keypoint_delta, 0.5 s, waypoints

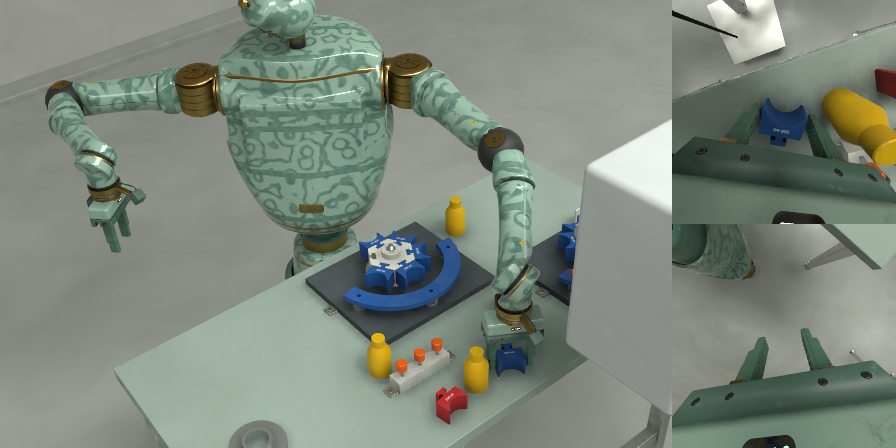R -574 1095 1477, 0 100 0, -19 0 -98, 47. L 241 1228 1169, 0 100 -1, -100 -1 -8, 64. Base. Camera 1244, -5 59 80, 100 8 0

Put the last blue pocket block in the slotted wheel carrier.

R500500500 L500500500521500502481500499 B500500500
